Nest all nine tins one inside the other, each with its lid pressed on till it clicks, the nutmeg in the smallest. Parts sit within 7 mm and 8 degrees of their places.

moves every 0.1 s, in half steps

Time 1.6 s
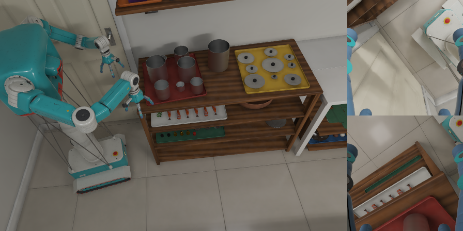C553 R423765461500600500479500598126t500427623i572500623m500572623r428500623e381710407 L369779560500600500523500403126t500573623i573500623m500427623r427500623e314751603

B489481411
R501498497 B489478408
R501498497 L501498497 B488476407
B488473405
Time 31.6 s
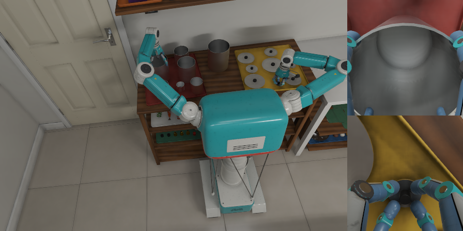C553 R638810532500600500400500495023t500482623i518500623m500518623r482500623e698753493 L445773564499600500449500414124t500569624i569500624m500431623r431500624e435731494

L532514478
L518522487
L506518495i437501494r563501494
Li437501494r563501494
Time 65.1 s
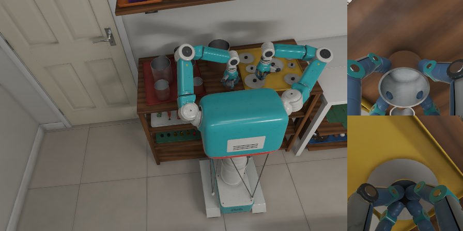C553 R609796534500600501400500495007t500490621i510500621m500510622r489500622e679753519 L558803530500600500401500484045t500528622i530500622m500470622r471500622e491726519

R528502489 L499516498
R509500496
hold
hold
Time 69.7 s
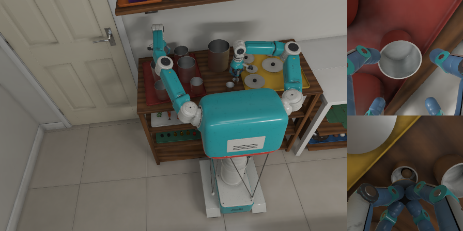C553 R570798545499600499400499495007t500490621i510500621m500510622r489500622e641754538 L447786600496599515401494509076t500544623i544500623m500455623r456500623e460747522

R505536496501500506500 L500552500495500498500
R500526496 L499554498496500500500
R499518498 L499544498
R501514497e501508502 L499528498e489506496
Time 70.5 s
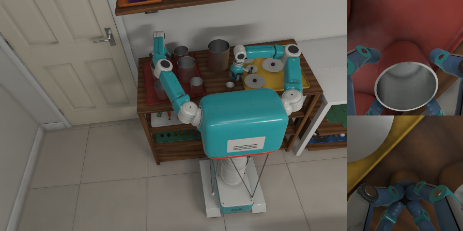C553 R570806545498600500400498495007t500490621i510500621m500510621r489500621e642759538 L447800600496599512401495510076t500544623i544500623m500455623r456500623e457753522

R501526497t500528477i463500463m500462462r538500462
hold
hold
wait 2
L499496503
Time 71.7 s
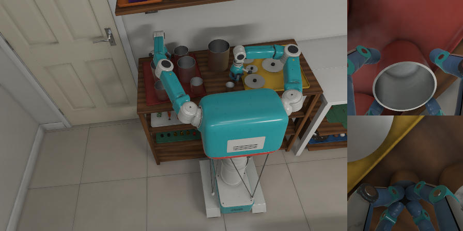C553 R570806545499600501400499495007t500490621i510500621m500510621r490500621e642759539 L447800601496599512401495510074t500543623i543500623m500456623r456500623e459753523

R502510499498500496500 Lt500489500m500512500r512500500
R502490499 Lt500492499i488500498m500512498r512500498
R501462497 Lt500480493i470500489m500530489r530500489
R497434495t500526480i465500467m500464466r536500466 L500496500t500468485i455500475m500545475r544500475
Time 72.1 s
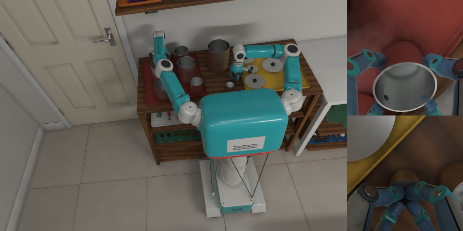C553 R570803545500600500400500495007t500490621i510500621m500510621r490500621e641757538 L447800601496599512401495510060t500536623i537500623m500463623r463500623e458753523

R491420485t500521486i470500476m500469475r530500476 L499484498t500466483i453500472m500547472r546500472
R482422471t500520487i472500478m500470477r529500477 L501466497
R466450447t500520486m500470476 L501434497504500500500i454500473m500546473
R455480433e457476498 L503410496508500503500r545500474
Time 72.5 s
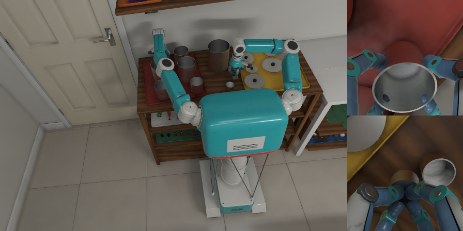C553 R567789541500600500400500495007t500490621i510500621m500510622r489500622e636749537 L447795601496599512401495510058t500535622i536500622m500463622r464500622e460751523

R461504441 L507396492508500503500
R474512459 L516394483505500502500
R488510479 L530402470497500499500
L542410458492500497500
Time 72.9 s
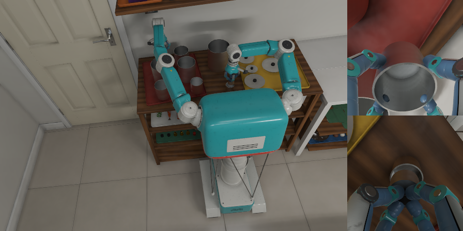C553 R560790530501600500400501495007t500490621i510500621m500510622r489500622e630747538 L449774599495598517401493509058t500535622i536500622m500463622r464500622e462740520

L551424449492500497500
L555438443e463448453
R499498498 L561460436e450452446
L569480430e448466447
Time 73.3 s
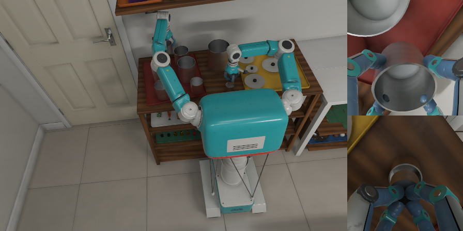C553 R559790530500600500400500495007t500490621i510500621m500510622r489500622e630747538 L462758585496599513401495510058t500535622i536500622m500463622r464500622e455729511

L573492426e455476451
L577498424
L579502423
L578506421
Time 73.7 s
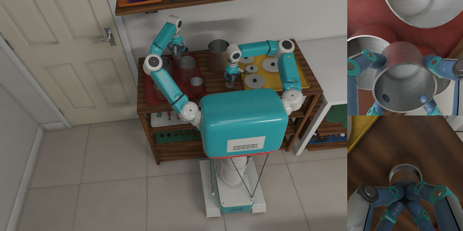C553 R559790530500600500400500495007t500490621i510500621m500510622r489500622e630747538 L479758569496599513401495510058t500535622i536500622m500463622r464500622e447725502

L576508422
L577510424e497482479
L577510424e504480485
L577514424e509482491
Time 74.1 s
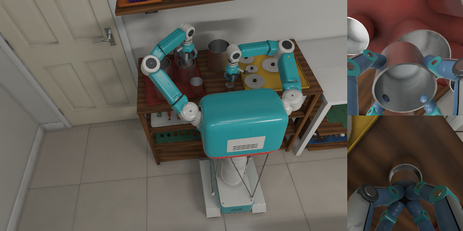C553 R559790530500600500400500495007t500490621i510500621m500510622r489500622e630747538 L493760555496599513401495510058t500535622i536500622m500463622r464500622e446721497

L571530429
L563550437
L548558451
L532554465
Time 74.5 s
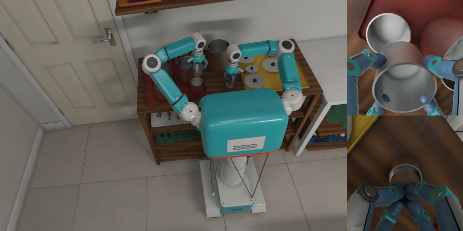C553 R559790530500600500400500495007t500490621i510500621m500510622r489500622e630747538 L508771539496599513401495510058t500535622i536500622m500463622r464500622e447720498

L518536478
hold
hold
L500496500
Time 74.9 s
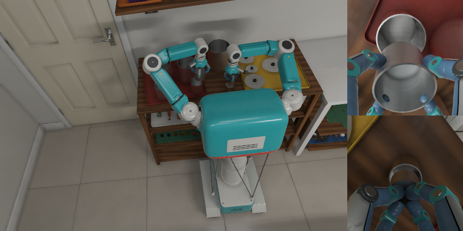C553 R559790530500600500400500495007t500490621i510500621m500510622r489500622e630747538 L511776537496599512401495510058t500535622i536500622m500463622r464500622e448721499

hold
R497510499
R496528500
R498542501
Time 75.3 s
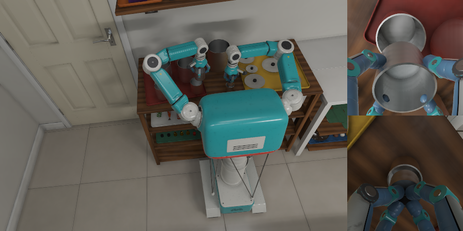C553 R559794530500600500400500495007t500490621i510500621m500510622r489500622e629749538 L511776537497599512401495510058t500535622i536500622m500463622r464500622e448721499

R500546500501500502500
R500536500
R500524500
R499512498
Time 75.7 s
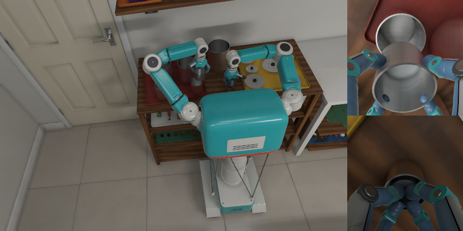C553 R559801531500600501400500495007t500490621i510500621m500510622r489500622e630754539 L511776537497599512401495510058t500535622i536500622m500463622r464500622e448721499

hold
hold
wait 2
Rt500514492i480500487m500479486r521500487
R499494498t500503498i495500497m500494497r505500497
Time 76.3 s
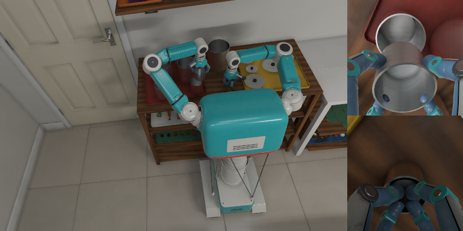C553 R559803530500600501400500495008t500489622i510500621m500510622r489500622e630755539 L511776537497599512401495510058t500535622i536500622m500463622r464500622e448721499

Rt500499500i501500500m500501500r499500500
Rt500498500i502500500m500502500r498500500
Rt500497500i503500500m500503500r497500500
Rt500497500
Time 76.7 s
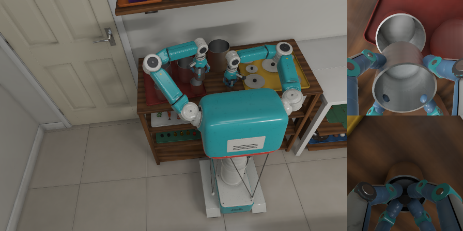C553 R558802530500600501400500495014t500486622i513500622m500513622r486500622e630754539 L511776537497599512401495510058t500535622i536500622m500463622r464500622e448721499

hold
Rt500498500i503500500m500504500r497500500
Rt500498501i504500501 Li454499472m501546473r545499474
R502494499t500497501i504500501m500504501r497500501
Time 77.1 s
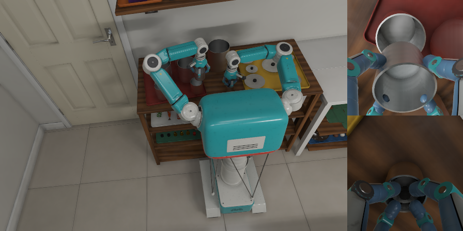C553 R558802530500600501400500495020t500483622i516500622m500516622r483500622e630754539 L511776537497599512401495510058t500535622i536500622m500463622r464500622e448721499

R502478499
R501464497i502500501r498500501 Li454499473m501546473r545499474
R499472498 Li454499473m501546473r545499474
Rm500501500 Li454499472m501546473r545499474
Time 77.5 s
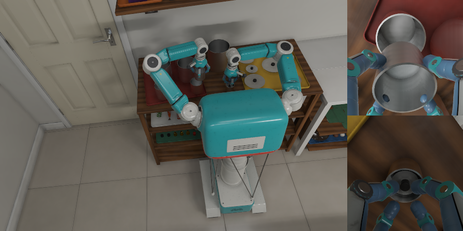C553 R559797530500600501400500495023t500482623i518500623m500518623r482500623e630752539 L511776537497599512401495510058t500535622i536500622m500463622r464500622e448721499

Li454499472m501546473r545499474
Li454499472m501546473r545499474
R504498500 L504498498i454499472m501546473r545499474
R528498509 L529498504i454499472m501546473r545499474e526490512
R556498520 L556500511500498500500i454499472m501546473r545499474e549486528
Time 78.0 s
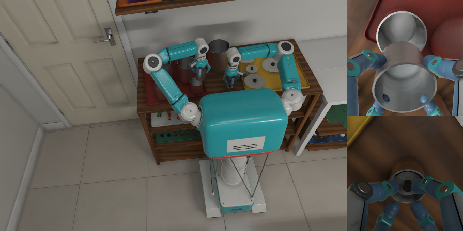C553 R559797531500600501400500495024t500482623i518500623m500519623r482500623e632752539 L511776537497599512401496510058t500535622i536500622m500463622r464500622e450720500

R580498529 L580502515500496500500i454499472m501546473r545499474e570486540
R591498534 L593506518500496500500i454499472m501546473r545499474e583490545
R597498536 L598508520500496500500i454499472m501546473r545498474e592496545
R599498537499500498500 L600510519500496500500i454499472m501546473r545498474e594500540
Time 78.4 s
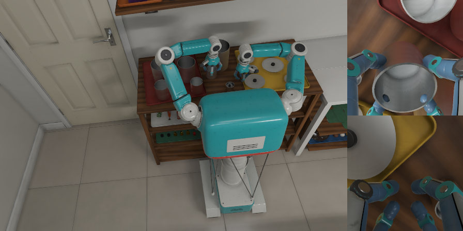C553 R577798537499600501400499495024t500482623i518500623m500519623r482500623e652754535 L529777541496599512400495507058t500535622i536500622m500463622r464500622e467718509

R598500535 L598510520502496499500i454498472m501546473r545498474
R598500535 L598512520502496499500i454498472m501546473r545498474
R599500537e584502454 L598514520500494500500i454498472m501546473r545498474
R598498538e574498452 L595518519i454498472m501546473r545498474
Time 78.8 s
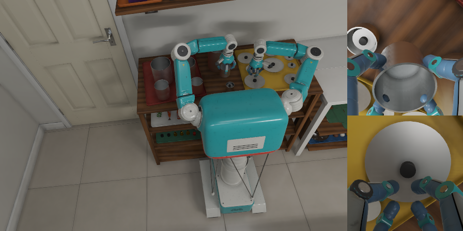C553 R602798546500600500400500495024t500482623i518500623m500519623r482500623e670755526 L554781546495599511400495503058t500535622i536500622m500463622r464500622e488720516

R597498536e567500451 L583534516502496499500i454498472m501546473r545498474
R597500536 L568556512i454498472m502546473r545498474
R597500536 L539572508i454498472m502546473r545498474
R597498536 L513576500i454498472m502546473r545498474e518532516
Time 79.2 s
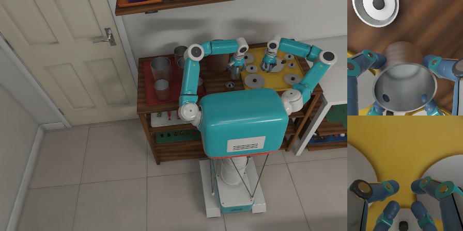C553 R621799553500600500400500495024t500482623i518500623m500519623r482500623e683756516 L568790549495599512400495501058t500535622i536500622m500463622r464500622e503728519

R597498536 L501558497i454498472m502546473r545498474e507520510
R597498536 L501532497i454498472m502546473r545498474
R597498536 L499512498i454498472m502546473r545498474
R598500538 Li454498472m502546473r545498474
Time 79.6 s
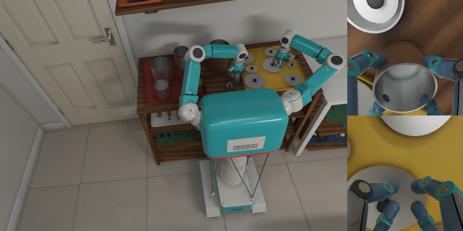C553 R645799562500600500400500495024t500482623i518500623m500519623r482500623e691756507 L568801549496599512400495501058t500535622i536500622m500463622r464500622e504731521

R599500537 Li454498473m502546473r545498474
R595500537 Li454498473m502546473r545498474
R580498529499500498500 Li454498473m502546473r545498474
R561498522 Li454498473m502546473r545498474
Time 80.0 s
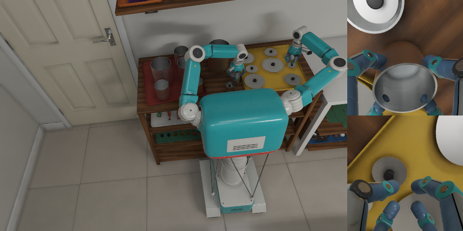C553 R665799569500600500400500495024t500482623i518500623m500519623r482500623e693757504 L568801549496599512400496501058t500535622i536500622m500463622r464500622e504731521

R535498512 Li454498473m502546473r545498474
Li454498473m502546473r545498474
Li454498473m502546473r545498474
Li454498473m502546473r545498474
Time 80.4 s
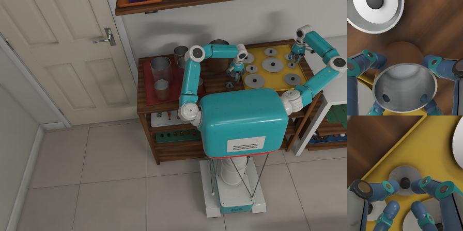C553 R670799571500600500400500495024t500482623i518500623m500519623r482500623e693757504 L568801549496599512400496501058t500535622i536500622m500463622r464500622e504731521

R497500499 Li454498473m502546473r545498474
R496522502e500502500 Li454498473m502546473r545498474
R495544503501500502500e502506499 Li454498473m502546473r545498474
R496544502 Li454498473m502546473r545498474
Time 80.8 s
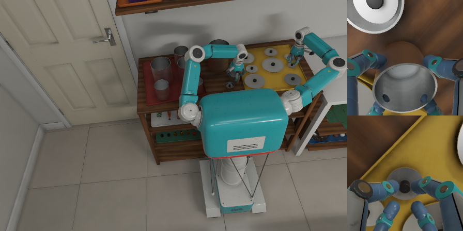C553 R669803571500600500400500495024t500482623i518500623m500519623r482500623e693758504 L568801549496599512400496501058t500535622i536500622m500463622r464500622e504731521

R499536498 Li454498473m502546473r545498474
R499520498 Li454498473m502546473r545498474
Li454498473m502546473r545498474
Li454498473m502546473r545498474
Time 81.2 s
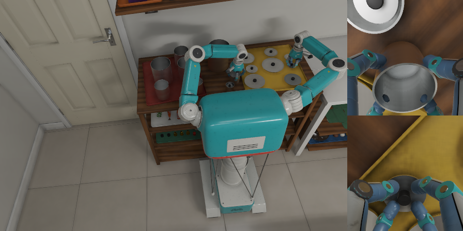C553 R669810572500600500400500495024t500482623i518500623m500519623r482500623e693759504 L568801549496599512400496501058t500535622i536500622m500463622r464500622e504731521

Li454498473m502546473r545498474
Rt500504500i496500500m500496500r504500500 Lt500475490i463498483m502538483r537498484
Ri495500500m500495500r505500500 Lt500491498i486499497m501514497r514499497
R499500498t500504500i495500500r505500500 L499500498t500501500i501500500m500499500r499500500
Rt500504500i494500500m500495500r506500500 Lt500502500i502500500m500498500r498500500
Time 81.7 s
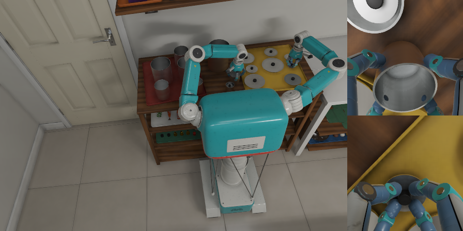C553 R669810572500600500400500495017t500485623i515500623m500515623r485500623e693759504 L568801549496599512400496501061t500536622i537500622m500462623r463500623e504731521

Rt500503499i495500498m500495498r505500498 Lt500503500i503500500m500497500r498500500
Rt500512493i481500488m500481489r520500488 L499498498t500503500i503500500m500497500r497500500
Rt500520485i470500476m500470476r531500475 L499492498t500512500i512500500m500488500r488500500
Rt500522484i468500473m500468473r532500473 L501468497t500512500r487500500
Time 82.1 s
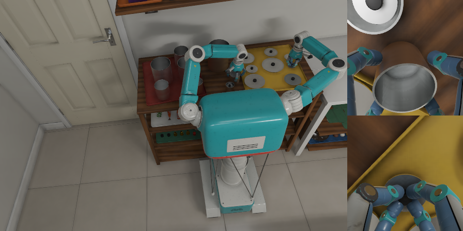C553 R669810572500600500400500495009t500489621i511500621m500512621r489500622e693759504 L568801549496599512400495501076t500544623i544500623m500455623r456500623e504731521

R502496499t500525480i465500466m500464466r536500466 L499442498r490500500
R502484499t500526479i464500465m500463465r537500465 L487420495t500504500i504500500m500496500r496500500
R494470496i464500464m500463464r537500464 L469414490e468458480
R469462486i464500465 L440436484497500499500e440462482
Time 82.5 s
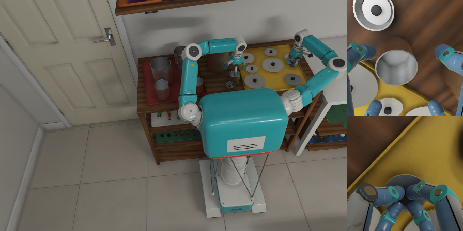C553 R668807572500600500400500495008t500490621i510500621m500511621r489500621e693758504 L565786548496599512400496501089t500551623i550500623m500449623r449500623e500725518

R442462474 L416464476495500498500e414474485
R418470468 L401484474492500497500e400484485
R407476462 L401490474
R403480459 L403492473495500498500
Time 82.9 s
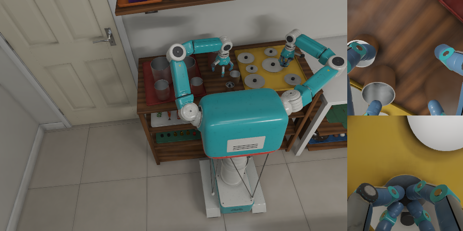C553 R652801566500600500400500495008t500490621i510500621m500511621r489500621e692756506 L545782543497600508400497502089t500551623i550500623m500449623r449500623e479720514

R403482457 L403492473493500499500
R403482459 L401492474493498499500e409502466
R404482461 L401492474495498498500e411502456
R403480459 L403492473495500498500e413508452
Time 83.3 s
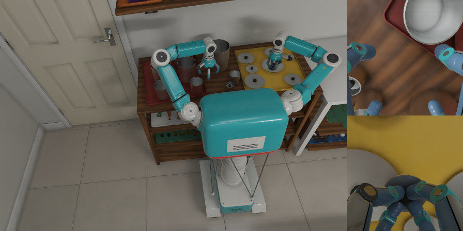C553 R631798558500600500400500495008t500490621i510500621m500511621r489500621e686756513 L524780538499600504400499501089t500551623i550500623m500449623r449500623e458721507

R403482459 L406492474495500498500e420514452
R404482461 L421492478496500500500
R403482459 L440494482496500500500
R403482459e433484545 L467496491
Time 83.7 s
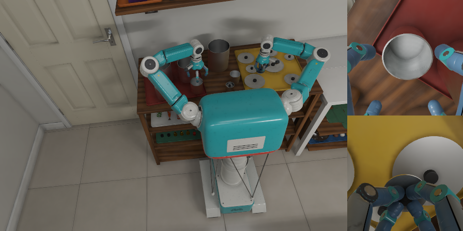C553 R607794548500600500400500495008t500490621i510500621m500511621r489500621e675754523 L506780533500600500400500501089t500551623i550500623m500449623r449500623e444724498

R404482461
R404484461
R403486459
R402490460
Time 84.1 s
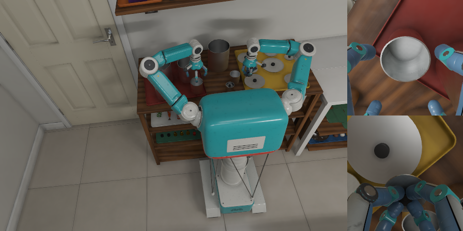C553 R588792541500600500400500495008t500490621i510500621m500511621r489500621e658751532 L505780533500600500400500501089t500551623i550500623m500449623r449500623e443724497

R402492460
R403496459
R407500462
R423508468e424492507
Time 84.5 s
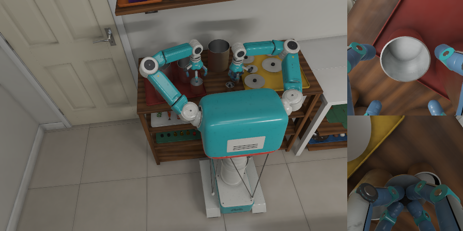C553 R564791533500600500400500495008t500490621i510500621m500511621r489500621e637749537 L505780533500600500400500501089t500551623i550500623m500449623r449500623e443724497

R442514474
R469510486
hold
hold
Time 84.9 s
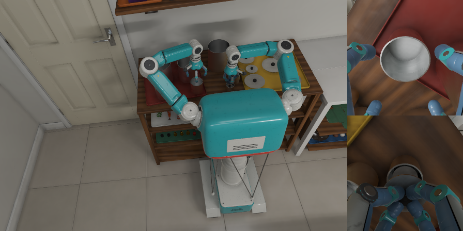C553 R558794531500600500400500495008t500490621i510500621m500511621r489500621e629749538 L505780533500600500400500501089t500551623i550500623m500449623r449500623e443724497

hold
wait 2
L500496496
hold
hold
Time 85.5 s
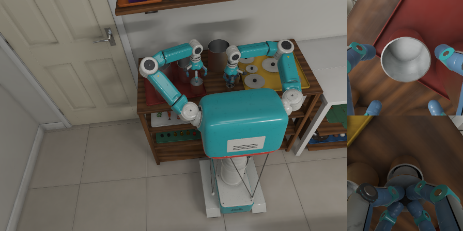C553 R559794531500600500400500495008t500490621i510500621m500511621r489500621e630749538 L505780533500600500400500501089t500551623i550500623m500449623r449500623e443724497

hold
R503516496503500501500 L499518498
R504534494505500502500 L499538498
R503532496505500502500 L499554498
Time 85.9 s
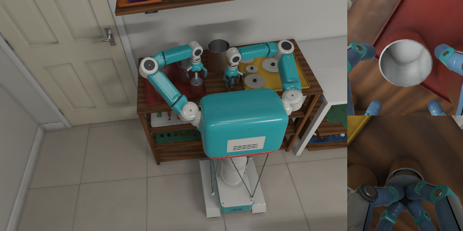C553 R559798530499600502400499495008t500490621i510500621m500511621r489500621e630751538 L505784533500600500400500501089t500551623i550500623m500449623r449500623e442726498

R501520497 L499558498e499516512
R501516497499500498500 L499548498
R499516498497500499500 L499530498
R499518498497500499500 L499514498
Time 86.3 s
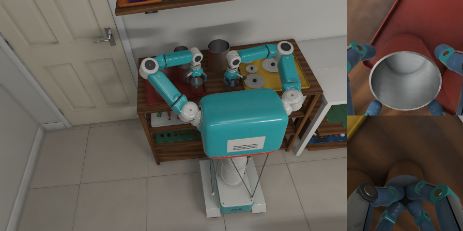C553 R559801530499600502400499495008t500490621i510500621m500511621r489500621e630753539 L505794533500600500400500501089t500551623i550500623m500449623r449500623e442729500

R500524500496500497500
R500526500
L500498500
R501508497
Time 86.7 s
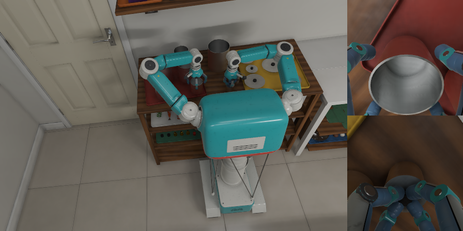C553 R559802530500600501400500495008t500490620i510500621m500511621r489500621e630753539 L505795533500600500400500501089t500551623i550500623m500449623r449500623e442729500

R502486499
R503456501
R504426503
R509412514
